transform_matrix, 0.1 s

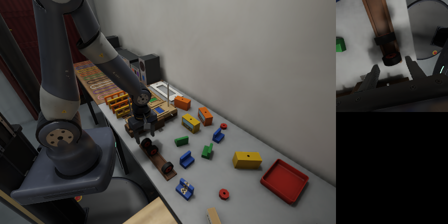R 310 84 65, -1 1 -100, -89 -46 0, 62. Base. Camera 337 -426 594, 12 78 -62, 99 -16 -2
matrix: 0.461 -0.887 -0.008 0.310 -0.887 -0.461 0.007 0.084 -0.010 0.003 -1.000 0.065; gripper: 0.062
base: 0.000 0.000 0.000

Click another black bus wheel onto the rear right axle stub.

matrix: 0.462 -0.887 -0.007 0.309 -0.887 -0.462 0.007 0.084 -0.010 0.002 -1.000 0.041
